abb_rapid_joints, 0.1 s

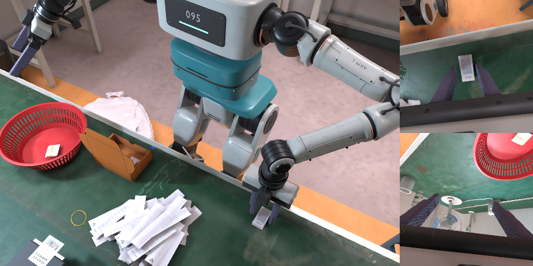R joints 103 83 -92 133 -127 93 -98, 457 -439 273, 58 -43 -70, 59 81 -1, 128. L joints 52 83 -75 123 -106 74 -134, 324 373 24, 0 0 -100, -8 100 0, 46. Torso joints 328. Base. Camera 797 526 881, -53 -41 -74, -61 79 -1
T_ROB_R: MoveAbsJ [102.8,83.2,-91.8,133.5,-127.1,92.9,-97.6], vmax, fine, tool0;
T_ROB_R: g_MoveTo 128.0;
T_ROB_L: MoveAbsJ [52.2,83.3,-74.8,122.7,-105.8,73.8,-134.5], vmax, fine, tool0;
T_ROB_L: g_MoveTo 45.6;
Set_torso [328.2];
Set_base [0.0,0.0,0.0];

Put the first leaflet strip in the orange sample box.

T_ROB_L: MoveAbsJ [51.0,82.7,-75.5,121.9,-107.3,72.2,-134.2], vmax, fine, tool0;
Set_base [-0.1,0.0,0.0];
